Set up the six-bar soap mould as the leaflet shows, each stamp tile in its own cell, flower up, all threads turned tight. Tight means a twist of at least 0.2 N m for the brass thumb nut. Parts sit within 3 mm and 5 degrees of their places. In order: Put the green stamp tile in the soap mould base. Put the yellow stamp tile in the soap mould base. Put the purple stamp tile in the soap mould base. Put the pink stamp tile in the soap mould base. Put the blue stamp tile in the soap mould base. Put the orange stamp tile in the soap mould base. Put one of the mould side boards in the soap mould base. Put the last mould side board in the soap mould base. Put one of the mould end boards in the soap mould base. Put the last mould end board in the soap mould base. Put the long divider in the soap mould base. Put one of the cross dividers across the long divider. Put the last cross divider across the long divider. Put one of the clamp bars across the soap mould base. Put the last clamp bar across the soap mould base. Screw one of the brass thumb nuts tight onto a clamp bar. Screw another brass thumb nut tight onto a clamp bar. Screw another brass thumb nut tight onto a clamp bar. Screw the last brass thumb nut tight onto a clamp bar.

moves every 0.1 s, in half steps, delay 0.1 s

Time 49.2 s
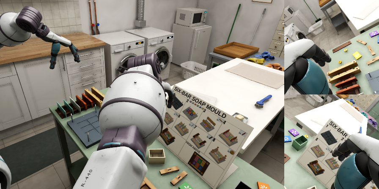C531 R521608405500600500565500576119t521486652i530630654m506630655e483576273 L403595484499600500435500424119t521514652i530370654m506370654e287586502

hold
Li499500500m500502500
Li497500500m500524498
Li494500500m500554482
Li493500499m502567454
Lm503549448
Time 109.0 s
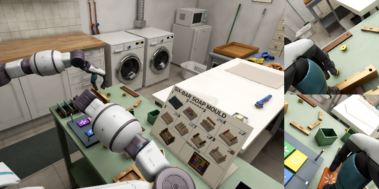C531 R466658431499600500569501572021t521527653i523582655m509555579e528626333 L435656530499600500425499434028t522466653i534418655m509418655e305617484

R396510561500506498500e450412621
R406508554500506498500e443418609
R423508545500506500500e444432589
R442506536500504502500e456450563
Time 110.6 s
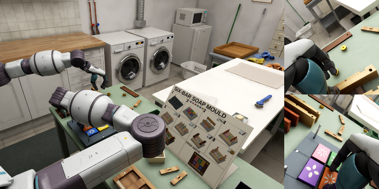C531 R435668450497600502575501566021t521527653i523582655m509555579e512610369 L435656530499600500425500434028t522466653i534418655m509418655e305617484

hold
R500500500 L500524502
R500498500t501508499i501494499m500500503 L500548502t500499500i500502500m500502500e492514499
Rt501503500i500502500m500499508e500490498 L500556502t500495500i500505500m500506500
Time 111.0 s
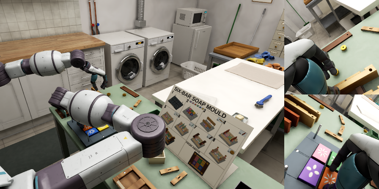C531 R435668450497600502575501566021t521527653i523582655m509555579e512610369 L435658530500600500425500434028t522466653i534418655m509418655e305617484

Rt500499500i499508500m499500510 L500544500i500505500
Rt500498500i499508500m499499511 L500526498i500506500m500506500
R502498500 Lt500496500i500506500m500506500
R510484499i499504500m500500503 Lt500501500i500506500m500506500
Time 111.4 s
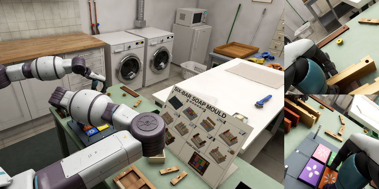C531 R435668450497600502575501566024t521526653i522587655m508554591e512608369 L435667530499600500425499434018t522462653i534424655m509425655e304621484

R524466496500500498500i499504500m500500501 Lt500498499i500502499m500502499
R553448487i500501500 Lt501491497i499504498m500504497
R580436479e537474420 Lt501482495i499505497m500505496
R598432472i500499500e538474402 Lt501482495i499507498m499507497
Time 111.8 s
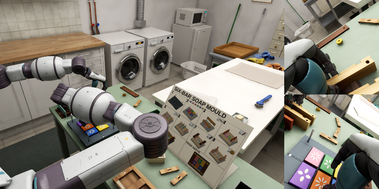C531 R443660448498600502575500566026t521526653i522591655m508554593e517604358 L435667530500600500425499434015t522462653i534427654m509427654e304621484

R608434471498500500500e539484396
R614444471e533494398 Li499508498m499508497
R618460472498500498500e531498394
R622476470 Li498508497
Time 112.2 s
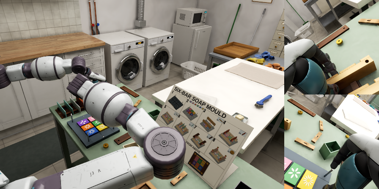C531 R464647443498600502575501566026t521526653i522590655m508554593e523602341 L435667530500600500425500434014t522460653i534426655m509426655e304620484

R624488470
R620500470498502498500e518522409
R608510473e511516423 L500500500
R580512479
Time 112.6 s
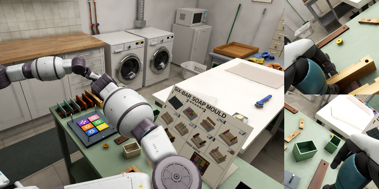C531 R490644436499600501575501566026t521526653i522590655m508554593e528606319 L435667530499600500425500434014t521460653i533426655m509426655e304621484

R553510485
R526504494
hold
hold
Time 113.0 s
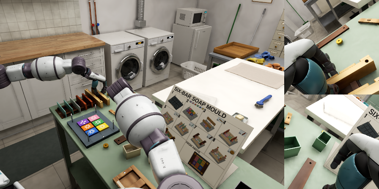C531 R503646432499600500575501566026t521526653i522590655m508554593e529609310 L435667530499600500425500434014t521460653i533426654m509426655e304620484

hold
L500478500
L500454496
L499430480
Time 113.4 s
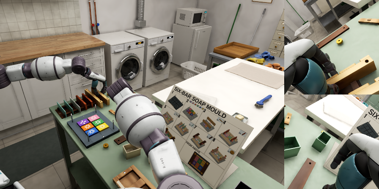C531 R503646432499600500575500566026t521526653i522590655m508554593e529609310 L435664530500600500425500434014t521460653i533426654m509426655e304619484

L497420460
L492422433e486464495
Re500500500 L492432409500500500500e478464493
L489444391e480470493
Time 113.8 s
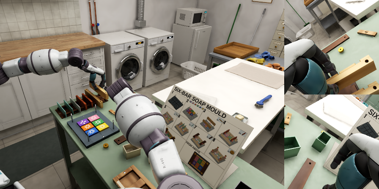C531 R503646432499600500575500566026t521526653i522590655m508554593e529610310 L434650522500600500425500434014t521460653i533426654m509426655e302614483

L490448381e481464491
L488466375
L488472373
L488492371e498480496
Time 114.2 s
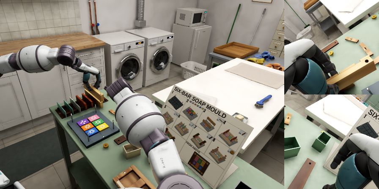C531 R503646432499600501575500566026t521526653i522590655m508554593e529609310 L432639496501600501425501434014t521460653i533426654m509426655e298607481

L488500371e506478496
L488512371e512484499
L488522373e518488501
L490528379e526490504
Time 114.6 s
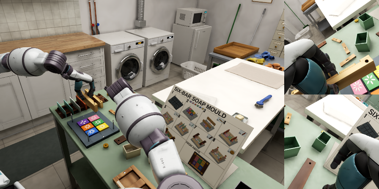C531 R503646432499600500576500566026t521526653i522590655m508554593e529609310 L429639469500600501425501434014t521460653i533426654m509426655e298603481

L491526391e532490504
L493522417e530492504
L495516446
L498508474
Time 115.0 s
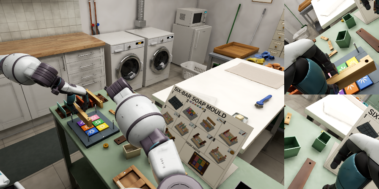C531 R503646432499600500576500566026t521526653i522590655m508554593e529609310 L426644446500600501425501434014t521460653i533426654m509426655e304601481

hold
hold
hold
L498500498
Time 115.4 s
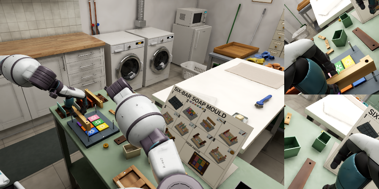C531 R503646432499600500575500566026t521526653i522590655m508554593e529609310 L426645442500600500425500434014t521460653i533426654m509426655e305601482

R500500500 L496502496500502500500
L498506496
L500510500
L500512500
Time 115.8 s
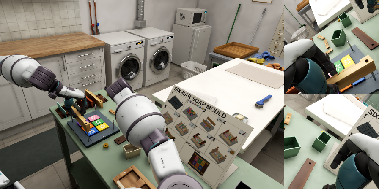C531 R503646432499600500576500566026t521526653i522590655m508554593e529609310 L426646442500600500424500434014t521460653i533426654m509426655e305602482

L500514500
L500512500
L500510500
hold
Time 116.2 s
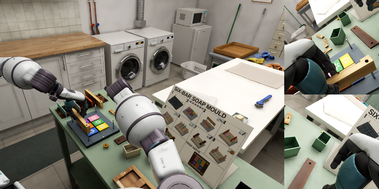C531 R503646432499600500576500566026t521526653i522590655m508554593e529609310 L426649442500600500425500434014t521460653i533426654m509426655e305604482

L500502500
hold
hold
L498512500
L498522500
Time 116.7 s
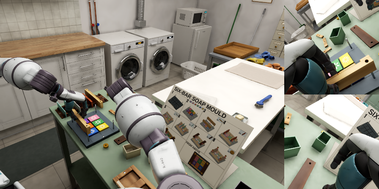C531 R503646432499600500576500566026t521526653i522590655m508554593e529609310 L426650442500600500424500434014t521460653i533426654m509426655e305604482

L500518500
hold
hold
hold
